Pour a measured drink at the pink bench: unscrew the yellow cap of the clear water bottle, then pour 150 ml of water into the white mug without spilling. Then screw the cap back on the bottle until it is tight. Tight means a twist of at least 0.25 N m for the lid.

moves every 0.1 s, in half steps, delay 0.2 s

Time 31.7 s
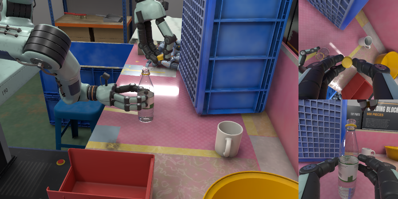C530 R492626478599500490490500401050t500464676i515537678m485536677e430560426 L508578460531594484567467434019t500521676i515478678m485482677e412505519

hold
L493502507502500504500
L486506517505500511500
L479512530508500517500
L469520541511500523500
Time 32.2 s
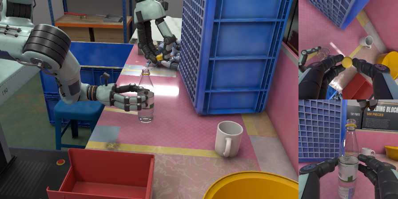C530 R492626478599500490490500401050t500464676i515537678m485536677e430560426 L506579462527595485568470433019t500521676i515478678m485482677e412506520

L462524548515500528500
L460526548515500528500
L465528542513500524500
L472530535512500519500
L483532522509500513500
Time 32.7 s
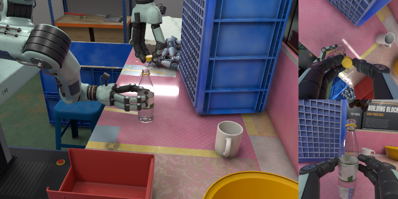C530 R492626478599500490490500401050t500464676i515537678m485536677e430560426 L497585474506600496572493431019t500521676i515478678m485482677e416509521

L493530509503500506500
L496522502502500504500
L498516500
hold
hold
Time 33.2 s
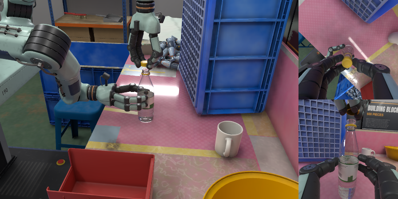C530 R492626478599500490490500401050t500464676i515537678m485536677e430560426 L494592477499600500572501431019t500521676i515478678m485482677e418512520

hold
hold
hold
L502502502
L504506502
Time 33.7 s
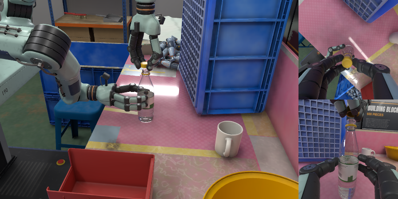C530 R492626478599500490490500401050t500464676i515537678m485536677e430560426 L494592476499600500572501431019t500521676i515478678m485482677e418513520

L504510502
L504510500
L502506500
hold
hold
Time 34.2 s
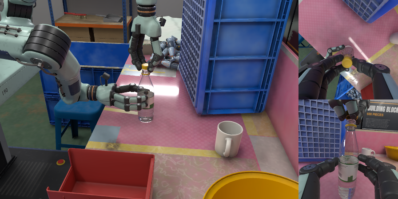C530 R492626478599500490490500401050t500464676i515537678m485537677e430560426 L495594477499600500572501431019t500521676i515478678m485482677e419514520

L498500500
L498504500
L498508500
L500510500
L500508500t500479491i500521491m500518492
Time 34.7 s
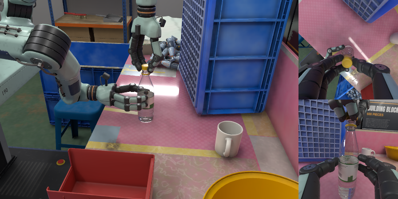C530 R492626478599500490490500401050t500464676i515537678m485537677e430560426 L495595477500600500572500431019t500521676i515478678m485482677e419514520

L500508500
L500508500
L500506500
hold
hold
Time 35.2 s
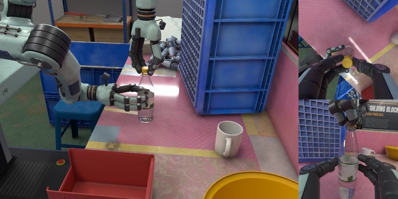C530 R492626478599500490490500401050t500464676i515537678m485537677e430560426 L495597477499600500572501431018t500521676i515479677m485482677e419514520

L498500500500526498500
L498500500500556498500e506492517
L498500502500576500500
L500500502500586502500
L498500502500592500500
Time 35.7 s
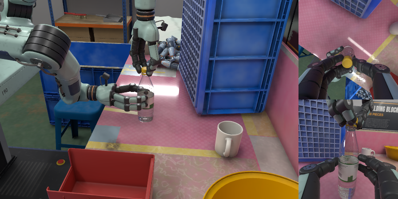C530 R492626478599500490490500401050t500464676i515537678m485537677e430560425 L495597477500600500545500411018t500521676i515479677m485482677e420513523

L498500500500594500500
L498502502500594500500
L500500502500592500500
L498500502500592500500
L500502502500594500500
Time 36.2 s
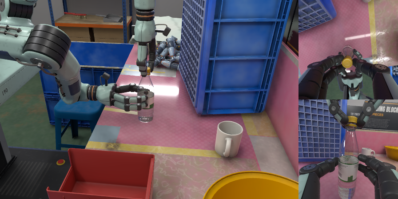C530 R492626478599500490490500401050t500464676i515537678m485537677e430560425 L494597477500600500463500407018t500521676i515479677m485482677e422512527

L500502504500594500500
L500502504500592502500t500478491i500520492m500516494
L500502502500590502500
L502500502500590500500
L502502502500590500500
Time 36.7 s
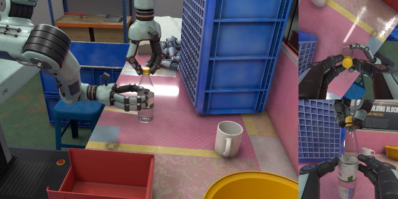C530 R492626478599500490490500401050t500464676i515537678m485537677e430560425 L494597478500600500406500466019t500521676i515479677m485482677e424513531

L502502502500590500500
L502502500500590500500
L502502500500590500500e512506517
L502502500500590500500
L502502500500588500500
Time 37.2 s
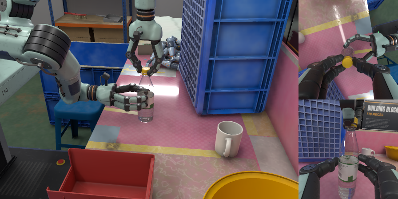C530 R492626478599501490490500401050t500464676i515537678m485537677e430560426 L494598478500600500411500546019t500521676i515479677m485482677e427514534

L502502500500586500500
L502502500500586500500
L502502500500586500500
L502502498500586500500
L502502498500582500500
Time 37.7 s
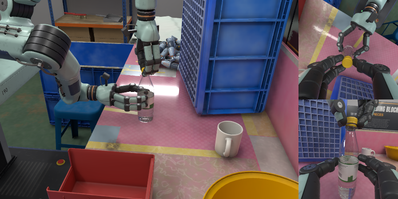C530 R492626478599500490490500401050t500464676i515537678m485537677e430560426 L495598478500600500471500596019t500521676i515479677m485482677e429515537

L502502498500574500500
L502502498500560500500
L500502498500546500500
L500502498500540500500
L500502500500538500500
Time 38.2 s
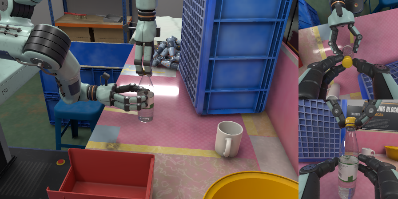C530 R492626478599500490490500401050t500464676i515537678m485537677e430560426 L496598478500600500531500595019t500521676i515479677m485482677e430517537

L500502500500538500500
L500502498500538500500e505508507
L500502498500538500500
L500502498500538500500
L500502500500532500500
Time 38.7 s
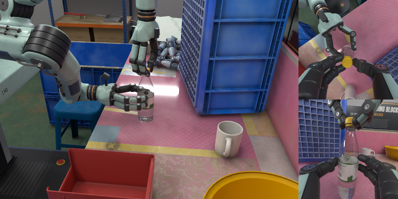C530 R492626478599500489489500401050t500464676i515537678m485536677e430561425 L496598478500600500561500579019t500521676i515478677m485482677e431518538

L498502500500522500500
R500498500500500500500 L500500500500496500500
hold
hold
hold
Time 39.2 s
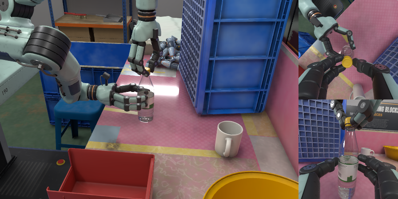C530 R492626478599501488488500401050t500463677i515536678m485536677e430561425 L496598478500600500569500573019t500521676i515478677m485482677e431518538

hold
L500500500500494500500t500483493i500516494m500512495
L500500500500486500500t500494498i500506498m500504498
L500500500500482500500t500501500i500499500m500499500
L500500502500482500500
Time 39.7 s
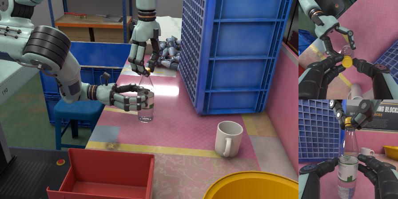C530 R492626478599501488488500401050t500463677i515536678m485536677e430561425 L496598478500600500565500576019t500522676i515478677m485482677e431518538

R500500500500498500500 Lt500501500i500499500
Li500499500m500499500
L500492500t500502500i500497500m500498500
L500482500t500507500i500493500m500491500
L498464500t500512500i500488500m500485500
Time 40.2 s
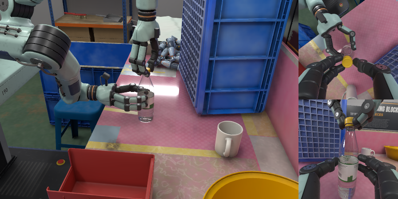C530 R492626478599501489489500401050t500463677i515536678m485536677e430560425 L496597478500600500559500581024t500524676i515475678m485479678e431518538

R500498500 L494452503t500513500i500488500m500485500
R500496500 L483444510t500512500i500488500m500487500
R502492498 L472444517t500511500i500489500m500489500
R515486494 L463444522t500509500i500490500m500490500
R530486485 L459450526i500494500
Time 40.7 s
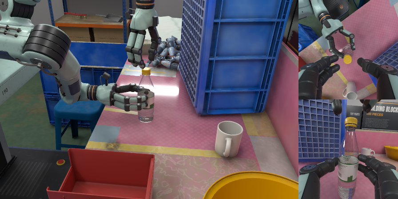C530 R493626478599501489489500401050t500463677i515536678m485536677e430560425 L493585480500600500559500581058t500541676i515460678m485461678e428511541

R549490473 L465462522i500498500
R565494463 L476476515
R573498458e500460514 L487488507t500501500
R575500456e500468514
R569500459e501478512
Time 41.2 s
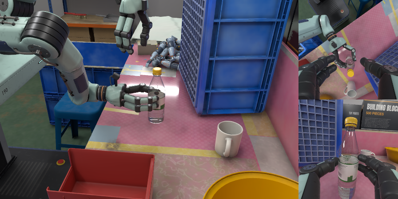C530 R506624470599500489489500401050t500463677i515536678m485536677e430551427 L485577484501600500559500581070t500546676i515454678m485455678e423500548

R560504466
R541508476
R524512487
R509510495
R502508498
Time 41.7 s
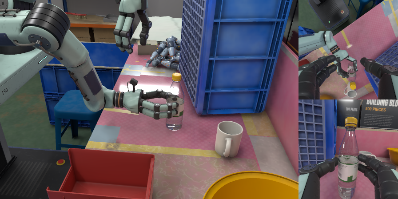C530 R520625462599500489489500401050t500463677i515536678m485536677e430548429 L485577484500600500559500581070t500547676i515454678m485454678e423500548

hold
L500500500
hold
Rt500522493m500485497
hold
